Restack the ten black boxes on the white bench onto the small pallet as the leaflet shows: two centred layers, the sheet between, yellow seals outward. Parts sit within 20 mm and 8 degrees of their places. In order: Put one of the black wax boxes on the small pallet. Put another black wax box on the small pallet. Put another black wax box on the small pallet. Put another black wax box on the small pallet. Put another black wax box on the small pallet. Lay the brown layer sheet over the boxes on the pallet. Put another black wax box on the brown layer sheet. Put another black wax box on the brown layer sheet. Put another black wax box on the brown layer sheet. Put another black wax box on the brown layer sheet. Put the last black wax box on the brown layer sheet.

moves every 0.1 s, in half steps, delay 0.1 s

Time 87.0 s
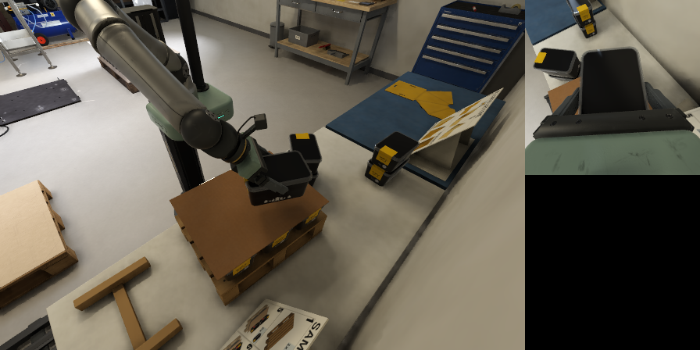C546 R510607352566572522531500405109e411531398

R445488417500468498500
R445494415500468498500
R447506421500472498500
R454518432500476498500
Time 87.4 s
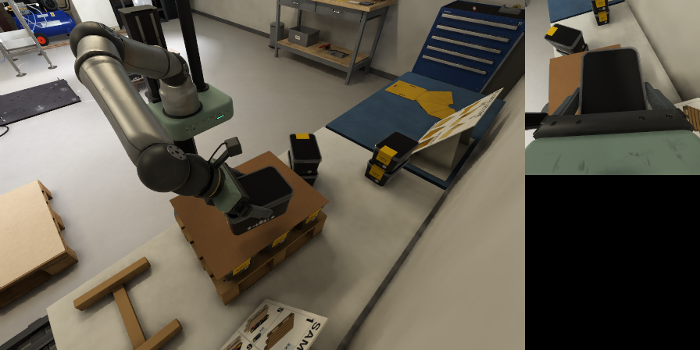C546 R495607331558572539555501417109e415549387

R472526457500484498500
R492526481500492498500
R502514496
hold
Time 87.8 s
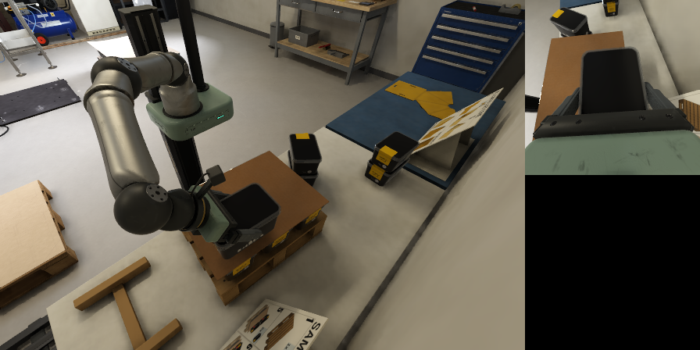C546 R492612327556571542560500420109e420559383

R500496502500500500500
hold
R500496500
hold
R502504500
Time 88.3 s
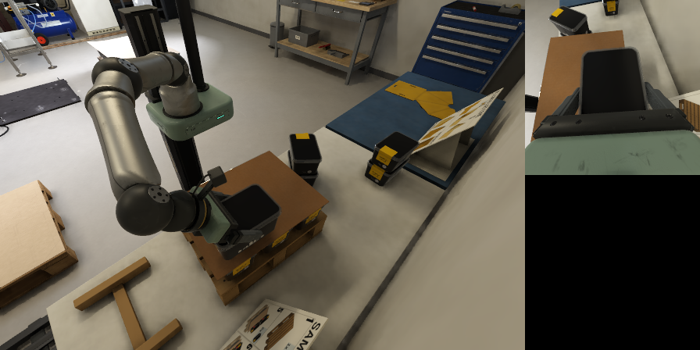C546 R492612327556572542560500420109e420559383

R502518502
R500532502
R498538502
R500534500
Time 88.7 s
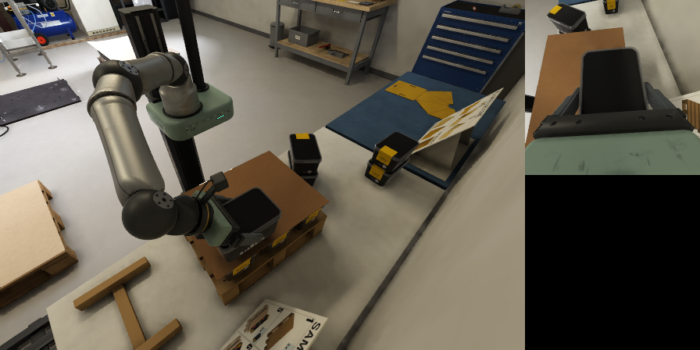C546 R493618327556571542560500420109e420562382

R500524500
R500510500
R498500500
hold
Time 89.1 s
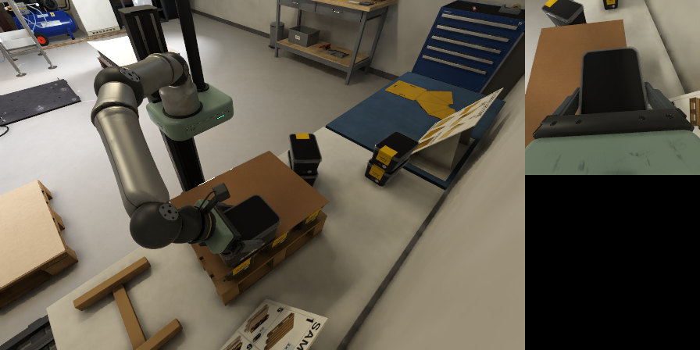C546 R493623327556571542560500420109e420563382

hold
R500502502500500500510
hold
hold
hold
